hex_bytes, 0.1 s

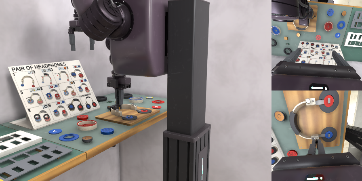R -83 293 1196, -1 100 -1, 82 0 -57, 8. L -247 34 1208, 0 100 0, -56 0 -83, 110. Base. Camera 375, 0 20 98, 100 1 0

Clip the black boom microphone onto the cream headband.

801805810800800800FF9800800800800800800000800800800
